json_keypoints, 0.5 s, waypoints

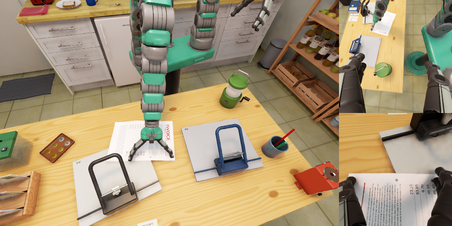R 640 -450 816, 55 -33 -77, -39 -91 11, 126, tips 0 -92 135, 12 88 138, -12 88 138. L 440 80 1211, -2 -58 -81, -98 17 -9, 126, tips 0 75 145, 12 -74 147, -12 -74 147. Camera 884 -510 1487, -51 30 -81, 47 88 3
{"right": {"points": [574.2, -410.5, 908.0, 668.8, -383.5, 807.7, 611.2, -516.8, 823.8], "thumb": [0.0, -91.8, 135.0], "index": [11.5, 87.8, 138.0], "middle": [-11.5, 88.2, 137.6]}, "left": {"points": [442.5, 149.2, 1308.7, 368.0, 92.1, 1204.2, 511.2, 66.9, 1218.0], "thumb": [0.0, 75.2, 145.4], "index": [11.5, -74.1, 146.5], "middle": [-11.5, -74.1, 146.5]}}

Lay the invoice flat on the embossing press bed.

{"right": {"points": [591.7, -465.6, 905.4, 677.4, -416.4, 805.6, 654.3, -559.7, 822.1], "thumb": [0.0, -86.6, 138.1], "index": [11.5, 87.6, 138.1], "middle": [-11.5, 87.8, 137.8]}, "left": {"points": [442.6, 148.9, 1308.8, 368.1, 92.0, 1204.2, 511.3, 66.7, 1217.9]}}
